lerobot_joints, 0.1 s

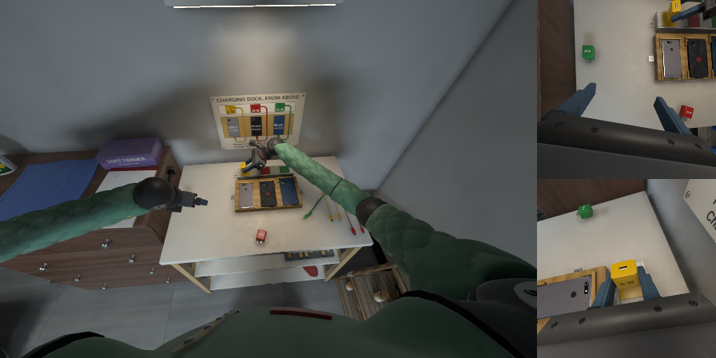R joints 40 21 -50 76 84 -62 118, 839 44 868, 1 77 -64, 100 -1 0, 38. L joints 44 65 -71 137 -144 72 59, 567 240 1001, 46 -12 -88, -26 -96 0, 102. Torso joints 857. Base. Head -6 50. Camera 140 -5 1611, 63 -7 -77, -10 -99 0
{"right_j1.pos": 39.9, "right_j2.pos": 20.6, "right_j3.pos": -50.5, "right_j4.pos": 76.0, "right_j5.pos": 84.3, "right_j6.pos": -61.7, "right_j7.pos": 117.8, "right_grip.pos": 34, "left_j1.pos": 43.9, "left_j2.pos": 65.2, "left_j3.pos": -70.8, "left_j4.pos": 137.4, "left_j5.pos": -143.9, "left_j6.pos": 71.9, "left_j7.pos": 58.8, "left_grip.pos": 92, "t1.pos": 856.7, "forward.pos": 0.0, "left.pos": 0.0, "turn_left.pos": 0.0, "pan.pos": -6.0, "tilt.pos": 50.0}

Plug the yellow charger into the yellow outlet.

{"right_j1.pos": 40.0, "right_j2.pos": 20.4, "right_j3.pos": -50.5, "right_j4.pos": 75.7, "right_j5.pos": 84.4, "right_j6.pos": -61.7, "right_j7.pos": 117.6, "right_grip.pos": 25, "left_j1.pos": 43.9, "left_j2.pos": 65.1, "left_j3.pos": -70.8, "left_j4.pos": 137.4, "left_j5.pos": -143.9, "left_j6.pos": 71.9, "left_j7.pos": 58.8, "left_grip.pos": 92, "t1.pos": 856.7, "forward.pos": 0.1, "left.pos": 0.1, "turn_left.pos": 0.0, "pan.pos": -6.0, "tilt.pos": 49.9}
